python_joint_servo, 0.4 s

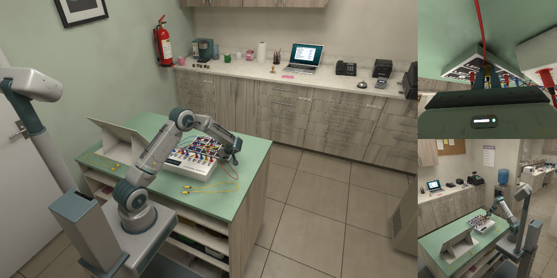R joints 13 51 -18 90 70 58 -129, 658 -128 46, 37 53 -76, -82 57 -1, 12. Torso joints 570. Base. Camera -372 -651 996, 70 42 -58, 47 -88 -6
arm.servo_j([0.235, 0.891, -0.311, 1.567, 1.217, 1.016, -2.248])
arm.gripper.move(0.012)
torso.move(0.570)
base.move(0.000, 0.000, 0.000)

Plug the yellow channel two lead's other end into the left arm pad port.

arm.servo_j([0.229, 0.882, -0.315, 1.570, 1.208, 1.014, -2.236])
arm.gripper.move(0.000)
